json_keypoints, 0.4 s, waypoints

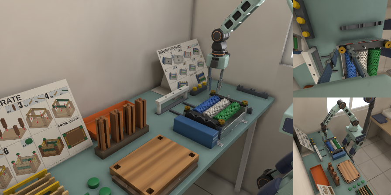R 486 -64 117, 0 -1 -100, -99 -14 0, 36. Base. Camera -48 1045 654, 60 -66 -45, -74 -68 0
{"arm": {"points": [486.1, -62.1, 237.3, 513.6, -59.7, 117.2, 458.0, -67.3, 117.4]}, "base": [0.0, 0.0, 0.000]}

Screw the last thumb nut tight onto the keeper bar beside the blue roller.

{"arm": {"points": [485.6, -62.3, 236.0, 505.3, -43.4, 115.8, 465.6, -83.1, 116.2]}, "base": [0.0, -0.1, 0.000]}
